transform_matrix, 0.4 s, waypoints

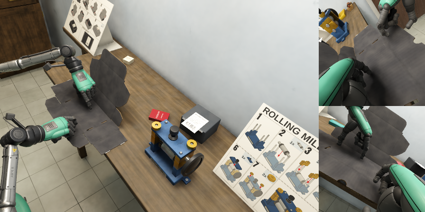R 506 -71 824, 36 17 -92, 93 4 38, 36, tips 15 12 113, 15 82 114, 6 44 74, -10 40 65, -21 39 58. L 637 45 836, 1 0 -100, -4 100 -1, 56, tips 15 2 124, 15 -94 126, 6 -44 74, -10 -41 66, -21 -39 59. Base. Camera 377 -727 1559, 49 53 -69, 78 -62 7
right matrix: -0.103 0.926 0.364 0.506 0.985 0.043 0.169 -0.071 0.141 0.376 -0.916 0.824; gripper: 0.036; thumb: 0.015 0.012 0.113; index: 0.015 0.082 0.114; middle: 0.006 0.044 0.074; ring: -0.010 0.040 0.065; little: -0.021 0.039 0.058
left matrix: -0.999 -0.038 0.011 0.637 -0.038 0.999 -0.005 0.045 -0.011 -0.005 -1.000 0.836; gripper: 0.056; thumb: 0.015 0.002 0.124; index: 0.015 -0.094 0.126; middle: 0.006 -0.044 0.074; ring: -0.010 -0.041 0.066; little: -0.021 -0.039 0.059
base: 0.000 0.000 0.000

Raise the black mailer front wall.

right matrix: -0.103 0.927 0.362 0.511 0.985 0.043 0.169 -0.072 0.141 0.374 -0.917 0.823; gripper: 0.038; thumb: 0.015 0.010 0.113; index: 0.015 0.083 0.114; ring: -0.010 0.040 0.066; little: -0.021 0.039 0.060
left matrix: -0.999 -0.038 0.000 0.637 -0.038 0.999 0.015 0.046 -0.001 0.015 -1.000 0.822; thumb: 0.016 0.001 0.124; index: 0.015 -0.096 0.126; ring: -0.010 -0.041 0.065; little: -0.021 -0.040 0.060
